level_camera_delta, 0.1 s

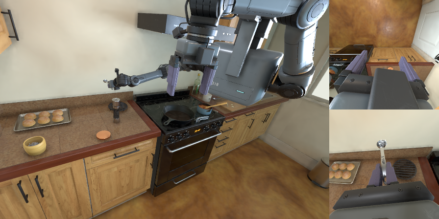R -359 455 1130, -59 49 65, 74 0 67, 16. L 84 143 396, -1 100 0, -93 -1 -36, 94. Base. Camera 1669, 6 47 88, 99 -13 0

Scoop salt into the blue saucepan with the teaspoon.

R501500500500500500484 L500500500500500500500 B484549428
